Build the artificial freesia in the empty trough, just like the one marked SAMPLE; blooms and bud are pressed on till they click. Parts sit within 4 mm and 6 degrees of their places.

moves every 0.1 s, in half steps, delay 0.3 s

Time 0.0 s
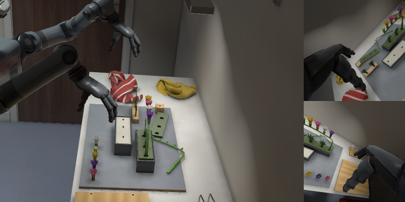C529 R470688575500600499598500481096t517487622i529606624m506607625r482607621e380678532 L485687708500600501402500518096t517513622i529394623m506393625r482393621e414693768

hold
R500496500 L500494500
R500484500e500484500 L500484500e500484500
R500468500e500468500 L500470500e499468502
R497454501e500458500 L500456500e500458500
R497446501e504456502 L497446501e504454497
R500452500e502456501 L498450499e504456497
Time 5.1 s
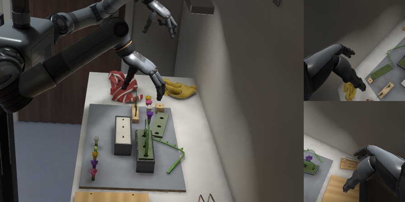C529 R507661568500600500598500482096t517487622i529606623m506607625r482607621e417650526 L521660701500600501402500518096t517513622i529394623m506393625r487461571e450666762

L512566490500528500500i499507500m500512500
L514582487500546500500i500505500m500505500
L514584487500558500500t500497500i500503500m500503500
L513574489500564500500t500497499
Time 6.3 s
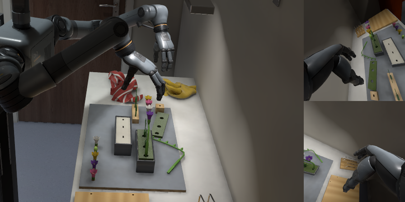C529 R506661568500600499598500482096t517487622i529606623m506607625r482607621e417650526 L527694696500600501461499592074t517499624i528408625m506408625r487459566e450685758

L505546494500566500500
L506548492500566500500e539498459
L505548491501566498500e536480469
L504546493501566498500e535462475
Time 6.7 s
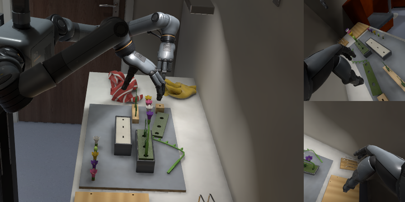C529 R506661568500600499598500482096t517487622i529606623m506607625r482607621e417650526 L528705694499600501509500600074t517499623i528408625m506408625r487459567e458688751

L505546496500566500500e537454472
L505548496500564500500e539460464
L505550494500564500500e535468458
L505552494501564498500e535472455
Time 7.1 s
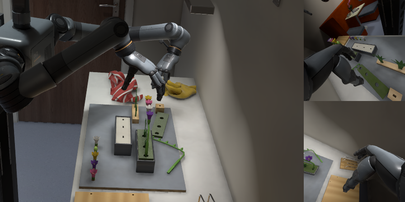C529 R507661568500600499598500482096t517487622i529606623m506607625r482607621e417650526 L529715693500600501556500583074t517499623i528408625m506408625r487459567e466685744

L505554494501566498500e536474449
L505558494500566500500e531480444
L506564492500566500500e529484440
L506572492501566498500e524496440
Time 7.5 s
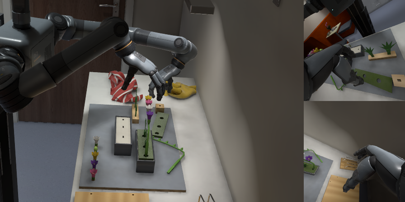C529 R507661568500600499598500482096t517487622i529606623m506607625r482607621e417650526 L531726692500600501588500548074t517499623i528408625m506408625r487459567e474677735

L506578492501558498500e515516445
L506582492500546500500e507532447
L503572495500530500500e503532459
L502554496501514498500
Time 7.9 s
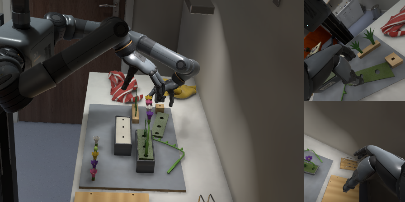C529 R507661568500600499598500482096t517487622i529606623m506607625r482607621e417650526 L532741690500600501600500501074t517499623i528408625m506408625r487459567e480674722

L501530498
L500512500498502499500
hold
hold
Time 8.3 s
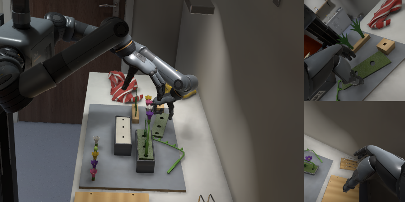C529 R507661568500600500598500482096t517487622i529606623m506607625r482607621e417650526 L533755689500600501599501483074t517499623i528408625m506408625r487459567e481680713

L502510501
L504522502t500496500i500503500m500503500
L504528502t500494500i499505500m500505500
L502528501t500494500i499505500m500505500
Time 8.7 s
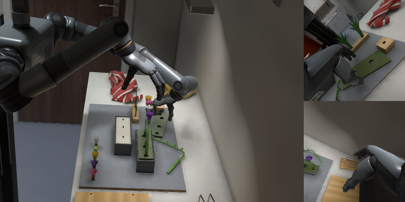C529 R506661568500600500598500482096t517487622i529606623m506607625r482607621e417650526 L533756689500600500598500482074t517499623i528408625m506408625r487459567e481681712

L500522500501500498500t500494500i499505500m500505500
L500516500t500495500i499505500m500505500
L500508500t500495500i500505500m500505500
Lt500495500i500505500m500505500
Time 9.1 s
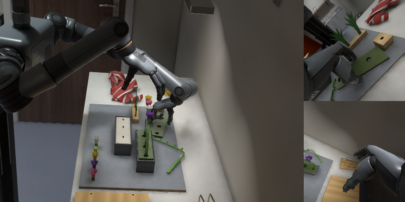C529 R507661568500600500598500482096t517487622i529606623m506607625r482607621e417650526 L534762689500600500598500483064t517493623i527413625m506413625r487459567e481684708

Lt500495500i500505500m500505500
Lt500499500i500501500m500501500
Lt500495500i500501500m500501500r500500499
Lt500490500i500503500m500503499r500500497
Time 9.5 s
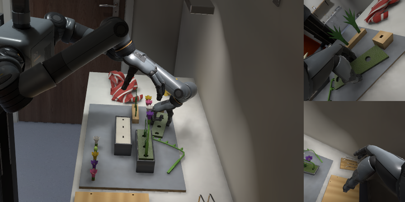C529 R506661568500600500598500482096t517487622i529606623m506607625r482607621e417650526 L534763689500600501598500483054t517489623i527418625m506418625r487459567e480685707

Lt501488499i500505500m500504499
Lt501490499r500500497
L500498500t501489499i500506499m500506499r500500497
L497484496500498500500r500500497
L498464490500496500500r500500497
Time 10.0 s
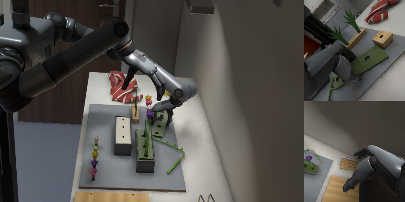C529 R506661568500600500598500482096t517487622i529606623m506607625r482607621e417650526 L534763689501600500598500483052t517487624i527418625m506418625r487459564e480685707

L497438485500482500500
L495418479500468500500r500500497
L493416478499452502500e497458546
L490426479499440502500e495462549
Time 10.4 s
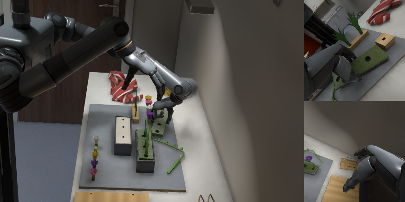C529 R507661568500600500598500482096t517487622i529606623m506607625r482607621e417650526 L534758688501600501599499485052t517488624i527419624m506419624r487459561e481683709

L491436482500436500500r500499498e487472556
L490444484498434499500e484474561
L489452486497434501500
L488454485497434501500
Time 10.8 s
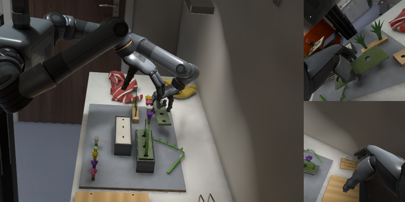C529 R506661568500600500598500482096t517487622i529606623m506607625r482607621e417650526 L532741683501600501597499522052t517488624i527419624m506419624r487459558e481676719

L488458485497434501500
L485462485497434501500
L482466486500436500500
L479470485500436500500e457468561
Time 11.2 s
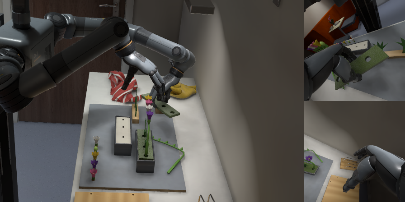C529 R507661568500600500598500482096t517487622i529606623m506607625r482607621e417650526 L530730680501600501575499566052t517488624i527419624m506419624r487458557e476671732

L474476484498434499500e454466559
L470484484498434499500e449464555
L466496487498436499500
L465504489498436499500
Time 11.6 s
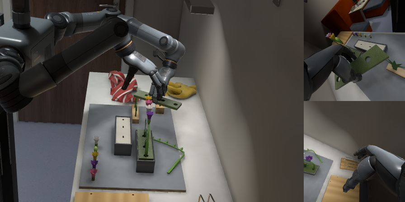C529 R507661568500600500598500482096t517487622i529606623m506607625r482607621e417650526 L525723676500600502536498593052t517488624i527419624m506419624r487458557e468666746

L463510488497434501500
L465510484499436502500
L464510482500436500500
L465508480498436499500
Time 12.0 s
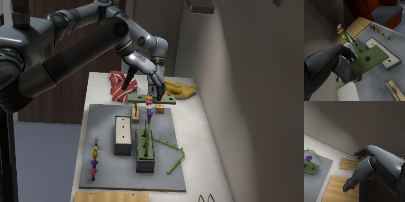C529 R506661568500600500598500482096t517487622i529606623m506607625r482607621e417650526 L518723674500600502488499599052t517488624i527419624m506419624r487458557e457658756

L463508476498436499500
L464506474500434500500
L466506471500434500500
L467504467498434499500
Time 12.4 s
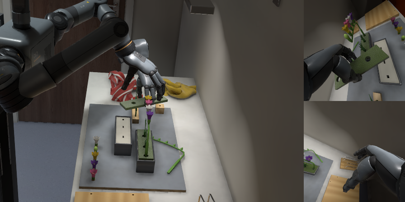C529 R506661568500600500598500482096t517487622i529606623m506607625r482607621e417650526 L511725670499600501444499583052t517488624i527419624m506419624r487458557e450656761

L466504462499436497500
L464506457501436498500e553594455
L461518453500434500500e559614434
L460534452500436500500
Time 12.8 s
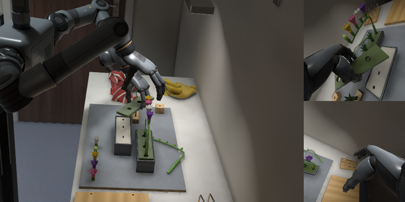C529 R506661568500600499598500482096t517487622i529606623m506607625r482607621e417650526 L503726664499600501411499546052t517488624i527419624m506419624r487458557e452662761

L467556460501454498500
L478570473501474498500
L487566486502488501500
L495550497
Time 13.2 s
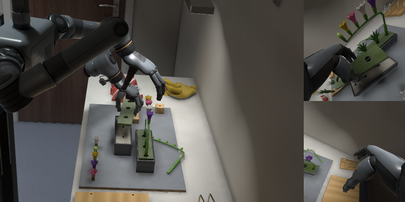C529 R506661568500600499598500482096t517487622i529606623m506607625r482607621e417650526 L495731654500600500400500502052t517488624i527419624m506419624r487458557e463682748

L497528501
hold
hold
hold
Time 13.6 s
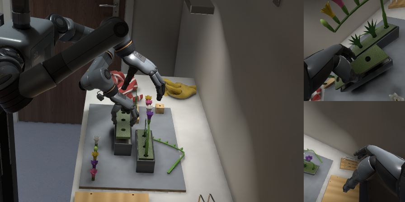C529 R506661568500600499598500482096t517487622i529606623m506607625r482607621e417650526 L493744652500600501400500494052t517488624i527419624m506419624r487458557e465693740

L502500501
L504502502499498502500
L504504502
L502508501
